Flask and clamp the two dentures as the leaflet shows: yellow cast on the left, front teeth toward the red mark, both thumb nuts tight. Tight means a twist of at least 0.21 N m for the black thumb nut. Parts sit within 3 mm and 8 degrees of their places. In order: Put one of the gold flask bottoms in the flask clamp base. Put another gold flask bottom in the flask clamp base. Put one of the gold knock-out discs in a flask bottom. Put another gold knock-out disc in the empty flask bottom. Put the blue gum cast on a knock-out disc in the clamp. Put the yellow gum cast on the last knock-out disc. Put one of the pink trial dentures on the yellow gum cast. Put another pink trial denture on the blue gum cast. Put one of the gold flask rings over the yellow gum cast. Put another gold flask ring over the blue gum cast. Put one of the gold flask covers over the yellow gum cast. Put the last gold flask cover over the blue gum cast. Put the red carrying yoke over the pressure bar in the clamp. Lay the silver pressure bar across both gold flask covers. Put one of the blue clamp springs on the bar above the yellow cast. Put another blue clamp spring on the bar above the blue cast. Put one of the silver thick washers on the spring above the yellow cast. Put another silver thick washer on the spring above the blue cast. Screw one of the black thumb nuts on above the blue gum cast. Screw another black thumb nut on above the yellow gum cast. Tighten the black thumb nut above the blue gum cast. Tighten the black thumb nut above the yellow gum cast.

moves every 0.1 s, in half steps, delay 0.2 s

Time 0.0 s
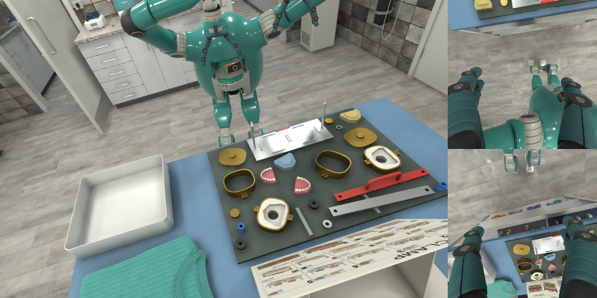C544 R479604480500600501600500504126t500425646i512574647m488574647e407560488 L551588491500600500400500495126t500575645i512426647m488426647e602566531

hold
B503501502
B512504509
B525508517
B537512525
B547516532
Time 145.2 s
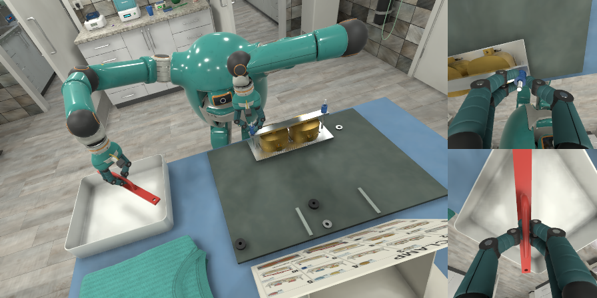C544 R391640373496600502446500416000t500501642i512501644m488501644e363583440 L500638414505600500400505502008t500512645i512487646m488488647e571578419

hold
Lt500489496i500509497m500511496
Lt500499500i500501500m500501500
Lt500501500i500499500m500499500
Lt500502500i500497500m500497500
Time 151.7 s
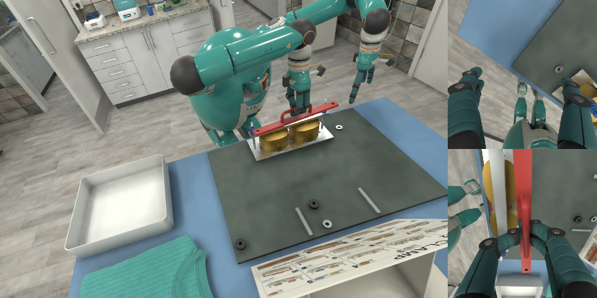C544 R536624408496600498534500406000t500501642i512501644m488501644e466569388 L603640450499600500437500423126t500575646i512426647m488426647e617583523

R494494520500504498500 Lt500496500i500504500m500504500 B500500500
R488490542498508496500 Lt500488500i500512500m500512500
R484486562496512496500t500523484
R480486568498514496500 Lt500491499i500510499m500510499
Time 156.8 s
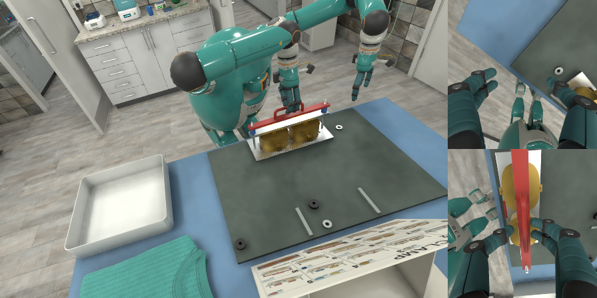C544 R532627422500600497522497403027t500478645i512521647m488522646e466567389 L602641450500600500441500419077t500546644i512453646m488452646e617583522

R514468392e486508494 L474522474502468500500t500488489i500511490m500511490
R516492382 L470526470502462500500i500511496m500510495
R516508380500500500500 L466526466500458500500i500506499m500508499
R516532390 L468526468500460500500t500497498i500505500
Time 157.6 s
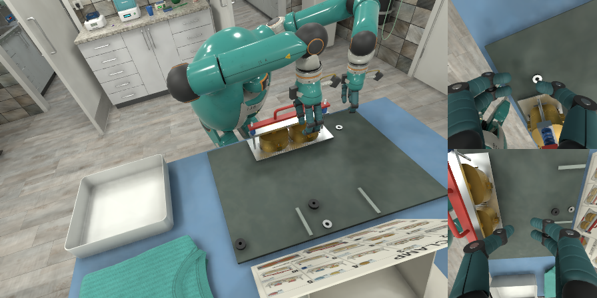C544 R537621381500600499522499403027t500477645i512521647m488522646e463574385 L590651438500600501488501401035t500528629i512476631m488477631e613585508

R512582420500500498500 L476522476500470500500e486500472
R510568434 L484520484500478500500
R508548452 L490514490500486500500t500499500
R504526476 L492514494500492500500
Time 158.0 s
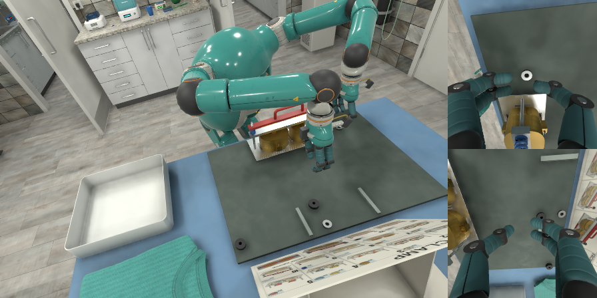C544 R540639363500600500522500403027t500477645i512521647m488522646e467582382 L584656432500600502513502401031t500525629i512477631m488477631e610586500

L494512494500492500500
R500500500500500500500 L496508496
hold
hold
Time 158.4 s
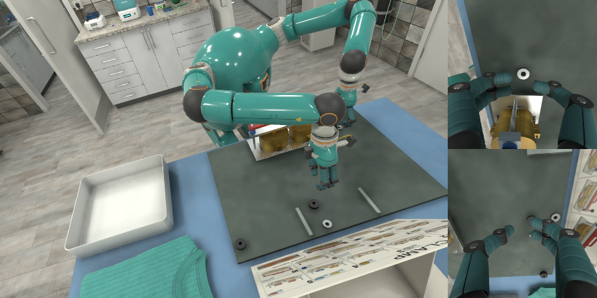C544 R540645356500600500522500403027t500477645i512521647m488522646e469586381 L582659430500600502523502403030t500524630i512477631m488477631e609587497

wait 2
Rt500497501i500503501m500503501
Rt500485505i500515504m500515504
Rt500467505i500533504m500529504
Rt500455500i500545500m500543500
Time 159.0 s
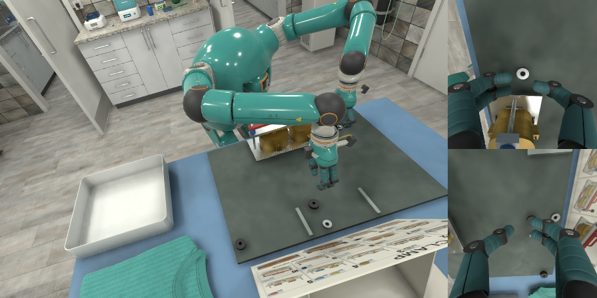C544 R540645356500600500522500403030t500476646i512523647m488523647e470586381 L582659430500600502522502403030t500524630i512477631m488477631e609587497

Ri500535497m500539497
Rt500480495i500523495
Rt500490497m500511497
Rt500495498
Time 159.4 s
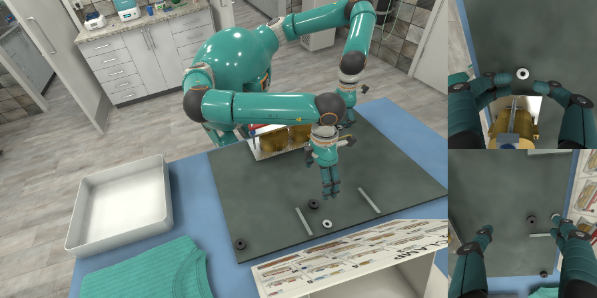C544 R540645356500600500522500403119t500432648i512567649m488568649e470586381 L582659430500600502522502403030t500524630i512477631m488477631e609587497

Rt500497499
Rt500502500i500498500m500498500
R500502496500496500500t500511500i500489500m500489500
R500504492500492500500t500512500i500488500m500489500
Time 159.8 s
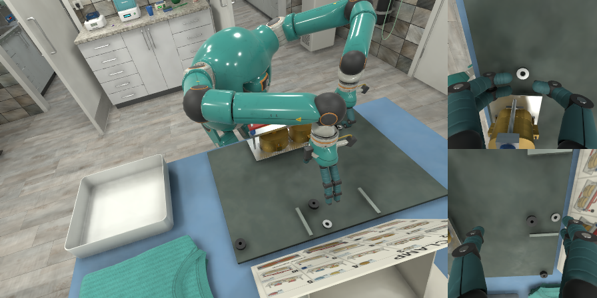C544 R540645356500600500522500402126t500426646i512573647m488574647e470586381 L582659430500600502522502403030t500524630i512477631m488477631e609587497

R500506490500490500500t500510499i500489499m500490499
R502506490500490500500t500507499i500490499m500491499
R502506490500490500500t500506500i500489500m500490500
R502506490500490500500t500506500i500488500m500489500
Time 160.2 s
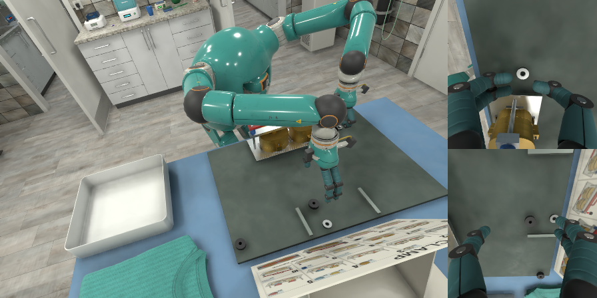C544 R540646355500600500527500404107t500437646i512561647m488562647e470587381 L582659430500600502522502403030t500524630i512477631m488477631e609587497

R500506490498490500500t500506500i500487498m500488500
R500506490498490500500t500507500i500488494m500489497
R500508486500486500500t500508500i500487487m500489491
R502510482500482500500t500508499i500488486m500487485
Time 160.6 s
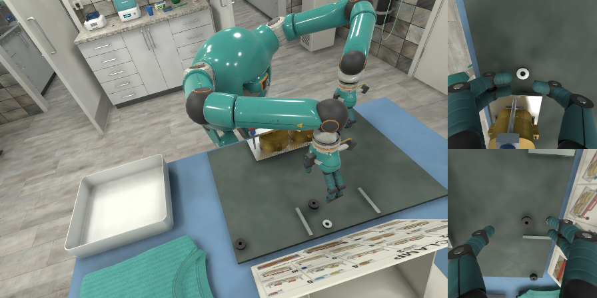C544 R541647353500600500534500406086t500445646i512547646m488549647e471588381 L582659430500600502522502403030t500524630i512477631m488477631e609587497

R502512478500480500500t500509496i500490490m500488487
R502512478500480500500t500509492i500490496m500489492
R502514478500478500500t500510489i500492499m500490497
R502512478498478500500t500512487m500494499
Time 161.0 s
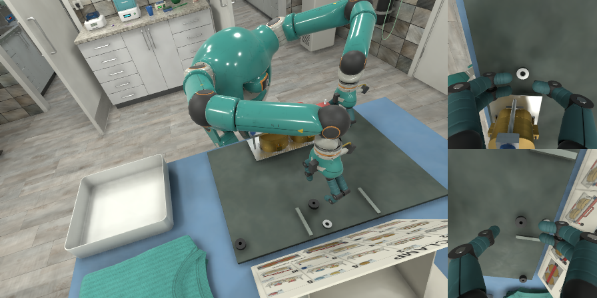C544 R541650348500600500547500412057t500456643i512529631m488531632e473591380 L582659430500600502522502403030t500524630i512477631m488477631e609587497

R502512478498480500500t500510491m500496500
R502512478498480500500t500508496
R502512480500480500500t500506499
R502510480500480500500t500505500
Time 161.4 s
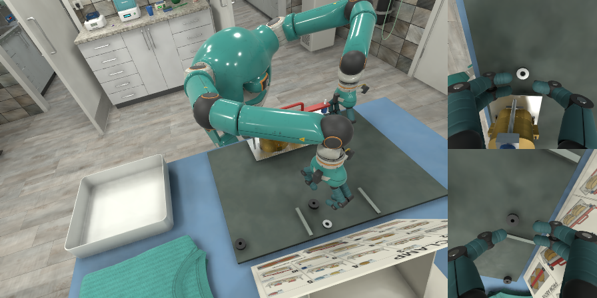C544 R541652344500600500560500420036t500470630i512523631m488524631e476593380 L582659430500600502522502403030t500524630i512477631m488477631e609587497

R502512482500480500500e512504504
R502512482498482500500t500502500
R502510480498482500500
R500512480500482500500
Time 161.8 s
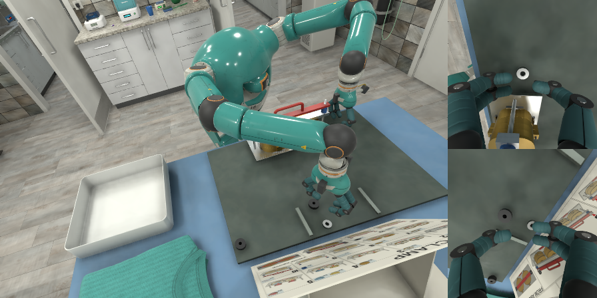C544 R541655340500600500570500429030t500475629i512523631m488523631e478595380 L582659430500600502522502403030t500524630i512477631m488477631e609587497

R502512480500482500500
R502510480498482500500
R502508486498486500500
R500508492500492500500
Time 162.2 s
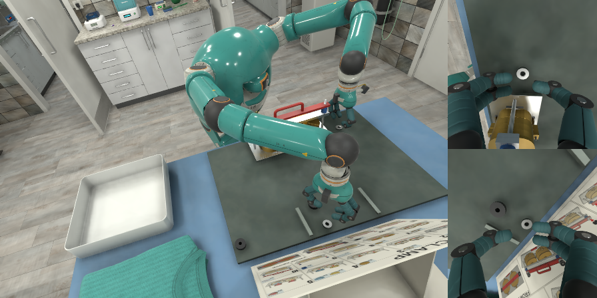C544 R542657335500600500580499440030t500476629i512523631m488523631e482598381 L582660430500600502522502403030t500524630i512477631m488477631e609587497

R500508496500496500500
R500506496500496500500
R502506496
R502506496500496498500
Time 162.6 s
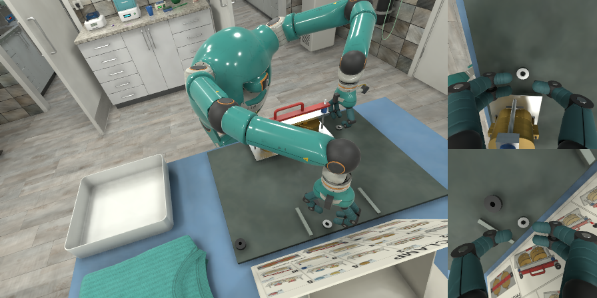C544 R541659334500600499584499445030t500476629i512523631m488523631e483599381 L582659430500600502522502403030t500524630i512477631m488477631e609587497

R502508498
R500506496498496500500
R500504498
hold
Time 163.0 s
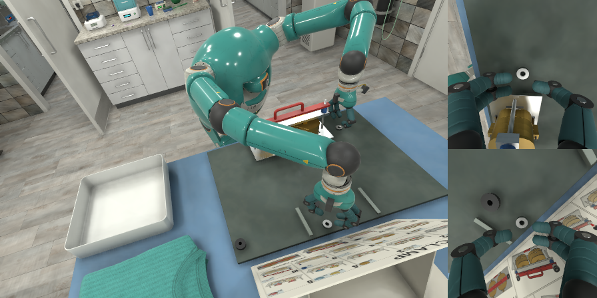C544 R542661333501600499585499447030t500476629i512523631m488523631e484600381 L582659430500600502522502403030t500524630i512477631m488477631e609587497

hold
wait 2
R500522502502500500500 L502522502
R498544502 L502542502
R500546500 L502544502
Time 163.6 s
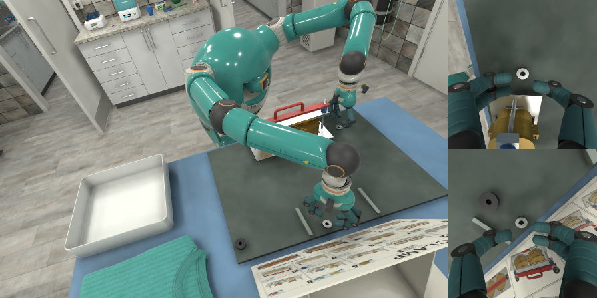C544 R542661333501600499586498448030t500476629i512523631m488523631e484601381 L582660430500600502522502403030t500524630i512477631m488477631e609588497

R500532500 L500530500
R500516502 L500516500
L500506500
R500500498
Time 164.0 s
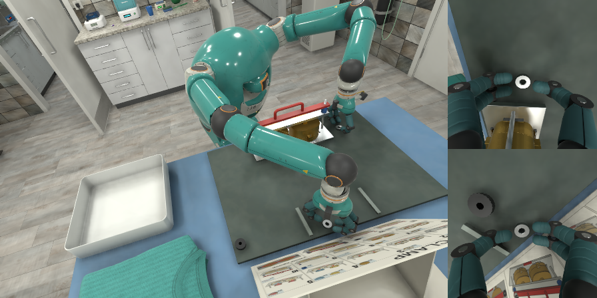C544 R542670333501600500586499448030t500476629i512523631m488523631e483604381 L582668430500600502522502403030t500524630i512477631m488477631e609591496

Rt500504500i500496500m500496500 Lt500496500i500504500m500505500
Ri500495500m500495500 Lt500495500i500505500
Rt500504500i500495500m500495500 Li500505500m500505500
Rt500503500i500495500m500495500 Lt500497500i500505500m500505500
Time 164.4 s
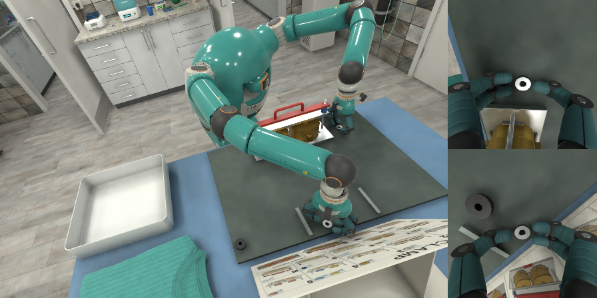C544 R542670333501600499586499448028t500477630i512522631m488522631e483605381 L582668430500600502522502403028t500523630i512478631m488478631e609591496

Rt500503500i500495500m500495500 Lt500498500i500505500m500505500
Rt500503500i500495500m500495500 Lt500497500i500505500m500505500
Rt500499500i500495500m500495500 Lt500501500i500502500m500503500
Rt500501499i500498499m500498499 Lt500498498i500503498m500503498
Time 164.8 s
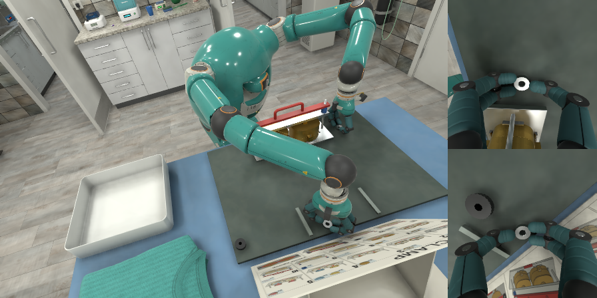C544 R542670333501600499586499448017t500482630i512515631m488515631e483605381 L582668430500600502522502403017t500518630i512485631m488485631e609591496

Rt500506496i500496497m500496497 Lt500494495i500505496m500506496
Rt500510494i500494495m500494495 Lt500490494i500507495m500508495
Ri500493496m500493496 Li500507496
Rt500511495i500491495m500491495 Lt500490495i500509496m500509495
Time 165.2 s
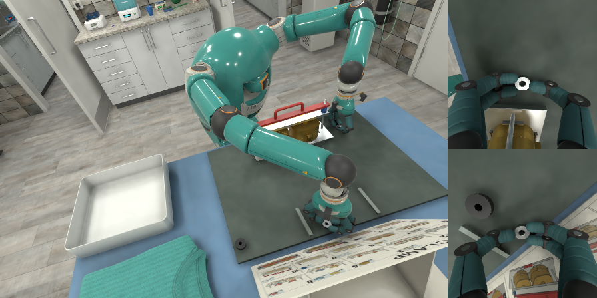C544 R542670333501600499586499448016t500481629i512514631m488514631e483605381 L582668430500600502522502403016t500518629i512485630m488486631e609591496

hold
hold
R500490500t500510495
R498480502500496500500
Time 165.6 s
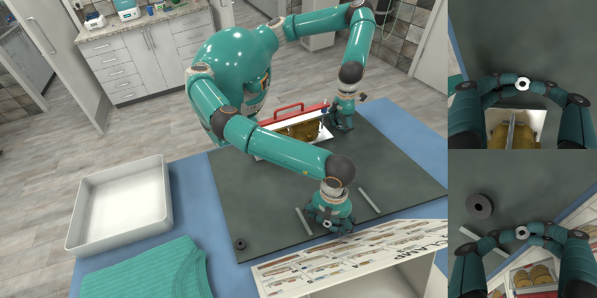C544 R541670333501600499586499448016t500482629i512514631m488515631e483605381 L582668430500600502523502403016t500518629i512485631m488486631e609591496

R492468516500486500500
R482462532500474500500e452462490
R470458554500454500500
R458458574500438502500
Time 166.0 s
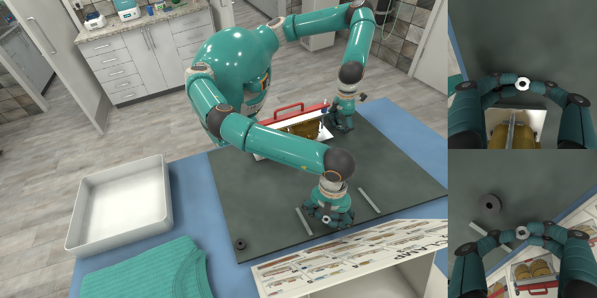C544 R540665335501600499589499454016t500482629i512514631m488515631e481602380 L582668430500600502522502403016t500518629i512485631m488486631e609591496

R452454590500426502500
R446450598502418502500
R442448604502412502500e416464506
R442448604502410502500e424468510
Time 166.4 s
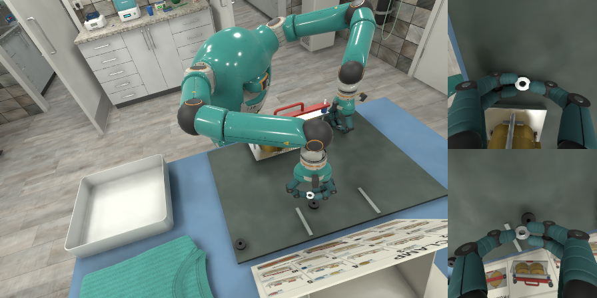C544 R530654354501600499600499508016t500482629i512514631m488515631e459592378 L582668430499600502522502403016t500518629i512485631m488486631e609591496

R444448606502410502500e434474512
R444448604502412502500e440478514
R444446604502412502500
R442448604504410502500
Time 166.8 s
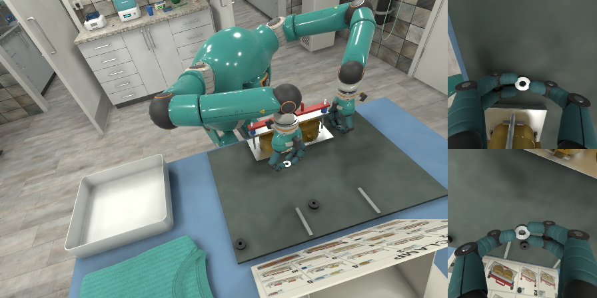C544 R520644374501600499579500561016t500482629i512514631m488515631e447587380 L582668430500600502522502403016t500518629i512486631m488486631e609591496

R444448604504410502500
R444446604502410502500
R446454598502416502500
R450464594502420502500e478480514
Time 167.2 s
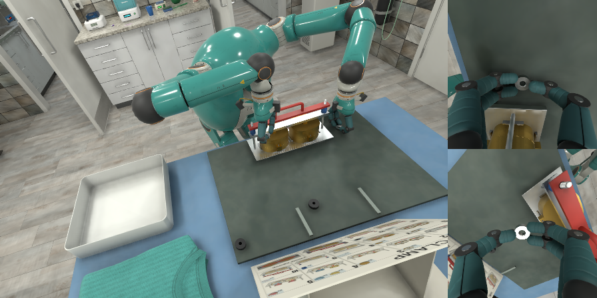C544 R507631399500600500518500598016t500482629i512514631m488515631e434583384 L582668430500600502522502403016t500518629i512485631m488486631e609591496

R464492566504442502500
R484520532502472502500
R498530506
hold
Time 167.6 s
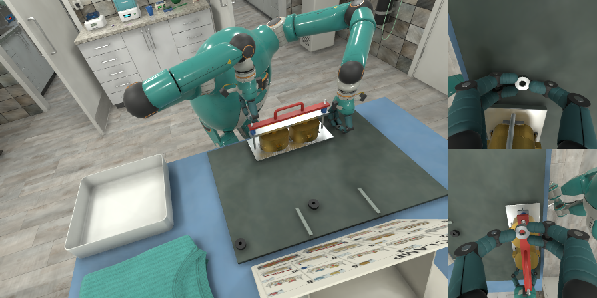C544 R499629414499600501476499597016t500482629i512514631m488515631e431581386 L582668430500600502522502403016t500518629i512486631m488486631e609591496

R502502500502500500500
R500498500502500500500
R500500500
hold
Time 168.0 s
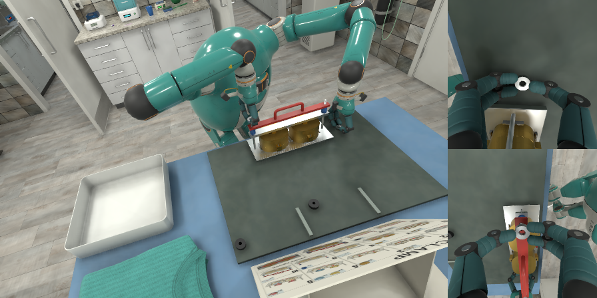C544 R499631414499600502476498597016t500482629i512514631m488515631e431581386 L582668430500600502522502403016t500518629i512486631m488486631e609591496

hold
R502506498
R502514498
R500518498
R500518498
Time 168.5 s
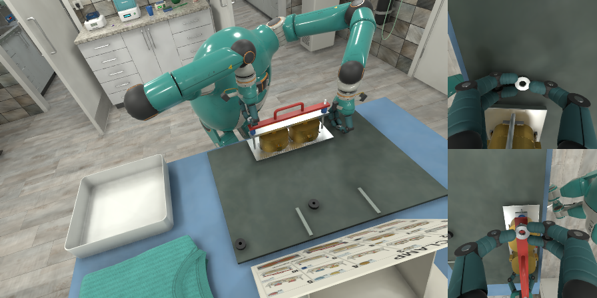C544 R500632413499600502476498597016t500482629i512514631m488515631e431582386 L582668430500600502523502403016t500518629i512485631m488486631e609591496

R500518500
R500516500
R500510500 Lt500490496i500509495
hold
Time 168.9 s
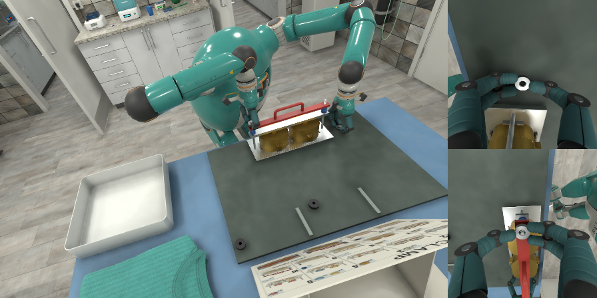C544 R500635413499600502476498597016t500482629i512514631m488515631e431583385 L582668430500600502522502403016t500518629i512485631m488486631e609591496

hold
hold
Rt500505498i500495498m500495498
Rt500500501i500499500m500499500
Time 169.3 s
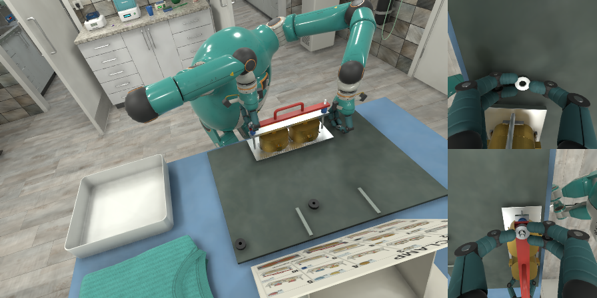C544 R500637413499600502476498597016t500482629i512514631m488515631e431583385 L582668430500600502522502403016t500518629i512485631m488486631e609591496

Rt500498500i500502500m500502500
Rt500497500i500503500m500503500
Rt500496500i500505500m500505500
hold
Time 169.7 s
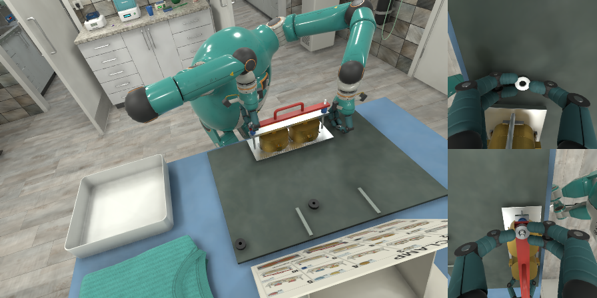C544 R500637413499600502476498597017t500481629i512515631m488515631e431583385 L582668430500600502522502403016t500518629i512485631m488486631e609591496

Rt500499500i500503500
hold
Rt500501500
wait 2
R500478488 L500492500
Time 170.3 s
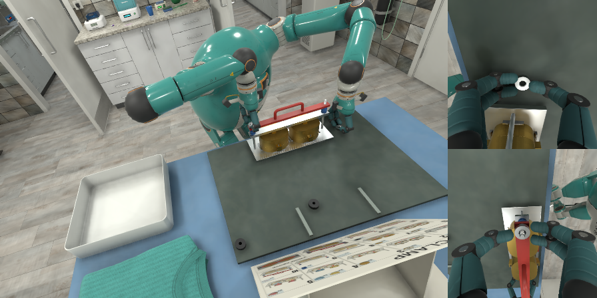C544 R500637413499600502476498597024t500479629i512520631m488520631e431583385 L582668430500600502522502403016t500518629i512485631m488486631e609591496

R496456470 L500480500
R492456434500500498500 L500456500
R486476402498500498500 L500432500
R484516390 L500404498
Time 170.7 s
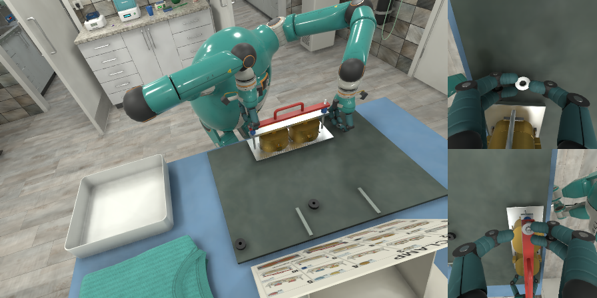C544 R499630406499600502476498597024t500479629i512520631m488520631e427583387 L582663431500600502523502403016t500518630i512486631m488486631e609589497

R486550398498500498500 L500386498
R490556420 L498376498e480442510
R492546446496500500500 L486384500e476444506
R496528472 L446416500e470454490
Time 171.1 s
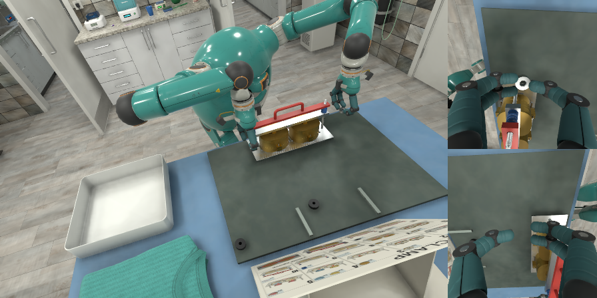C544 R496636387500600502476498597024t500479629i512520631m488520631e422586388 L582644430500600502522502403016t500518630i512486630m488486631e608582499

L414456500
L422490500
L454510500
L482512500
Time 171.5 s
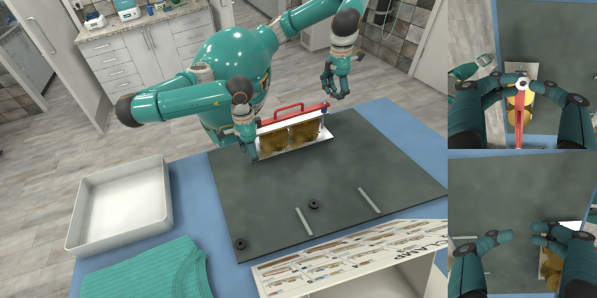C544 R495640381500600500476500597024t500479629i512520631m488520631e420588388 L570628431500600502522502403016t500518630i512486630m488486631e602572498

hold
R500500500 L500500500
hold
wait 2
Rt500498503i500502502m500502502
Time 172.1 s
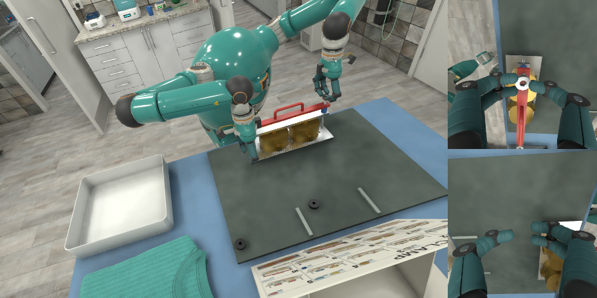C544 R495640382500600500476500597024t500479629i512520631m488520631e420588388 L566630431500600502522502403016t500518630i512486630m488486631e600572495

Rt500488511i500513511m500513511
Rt500470517i500533517m500533517
Rt500454513i500542513m500542513
Ri500536505m500536505
Rt500476500
Rt500489498i500513498m500513498
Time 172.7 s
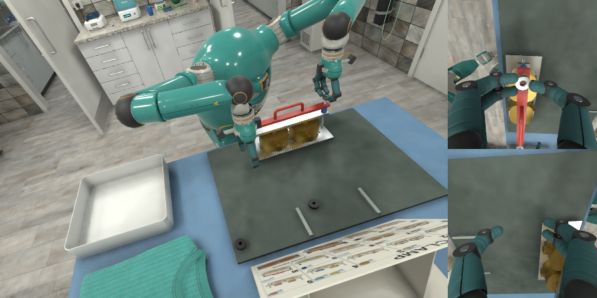C544 R495640382500600500476500597081t500451647i512549648m488549648e420588388 L566630431500600502522502403016t500518630i512486630m488486631e600572495

hold
hold
L500508498500500496500
L500514498502500496500
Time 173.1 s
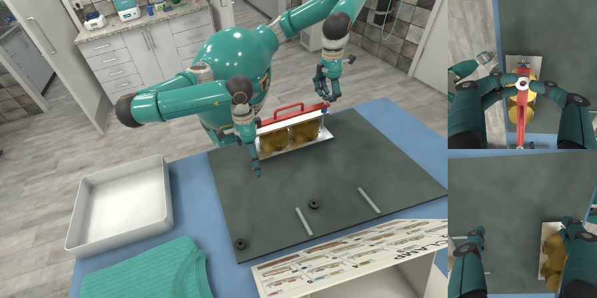C544 R495640382500600500476500597126t500426646i512573647m488572647e420588388 L566630431500600502522502403016t500518630i512486630m488486631e600572496

L498518498
L500518498t500489493i500508496
L500518500
L500516500
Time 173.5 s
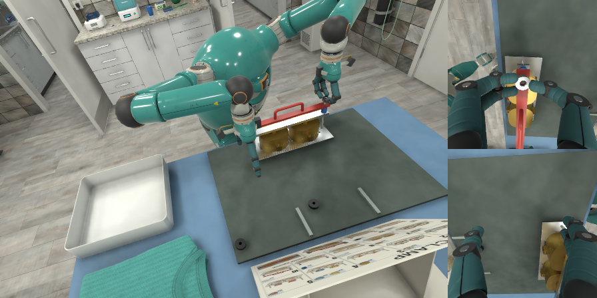C544 R495640382500600500476500597126t500425646i512574647m488574647e420588388 L566632430501600503523502403016t500518630i512486630m488486631e600572494

L500510500
L500504500
hold
hold
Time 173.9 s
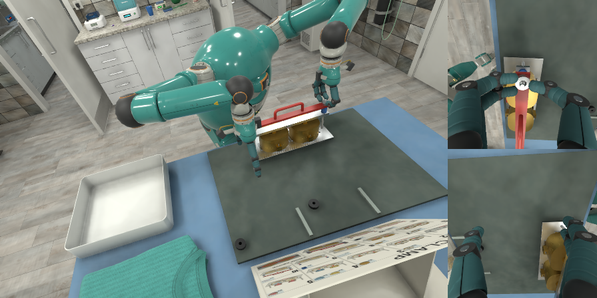C544 R495640382500600500476500597126t500425646i512574647m488574647e420588388 L566635430501600503522502403016t500518630i512486631m488486631e600574494

Lt500495497i500504498m500504498
Lt500500501i500501500m500501500
Lt500502500i500499500m500499500
Lt500503500i500497500m500497500
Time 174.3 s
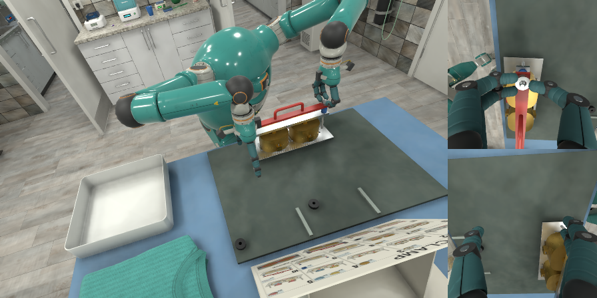C544 R495640382500600500476500597126t500425646i512574647m488574647e420588388 L566635430501600503522502403016t500518630i512486631m488486631e600574494

Lt500505500i500495500m500495500
hold
Lt500501500i500497500m500497500
hold
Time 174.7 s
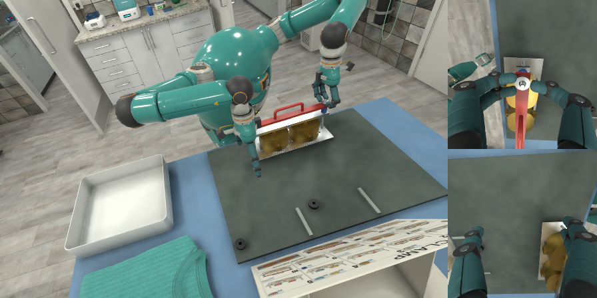C544 R495641382500600500476500597126t500425646i512574647m488574647e420588388 L566636430501600503523502403023t500522630i512482631m488482631e600574494

Lt500499500
Lt500499500
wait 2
R498502488t500508500i500491500m500491500 L512478500
R496506478500502500500t500512500i500488500m500488500 L530458500
R494508474500504500500t500511500i500489500m500489500 L570458500498500500500
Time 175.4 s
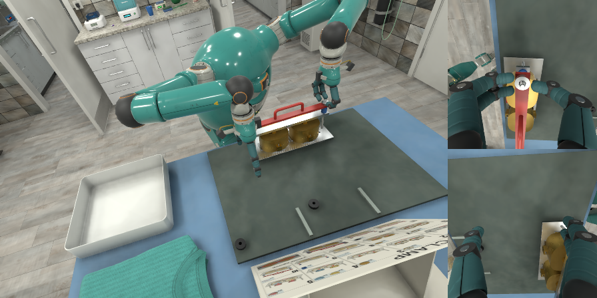C544 R495640382500600500476500597126t500425646i512574647m488574647e420588388 L566636430501600503522502403024t500522630i512480631m488480631e600574494

R494506472500504500500t500509499i500489499m500489499 L606472502
R494506470500504500500t500507500i500489500m500489500 L624494502498500502500
R492508464500504500500t500506500i500488500m500489500 L626516500e526520528
R490510458500506500500t500506500i500488500m500488500 L618540500498500500500e524526522
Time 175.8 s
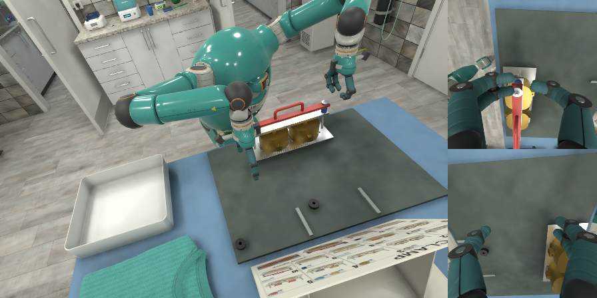C544 R493642376500600500478500598101t500439646i512558647m488558647e420588388 L583628430501600502522501403024t500522630i512480631m488480631e605575501

R490510456500506500500t500507500i500488500m500488500 L606552500e524536516
R490512454500506500500t500508500i500488500m500488500 L586552502
R490512454498506500500t500508500i500488500m500488500 L562538502498500500500
R488512454498506500500t500509500i500488500m500488500 L532520500
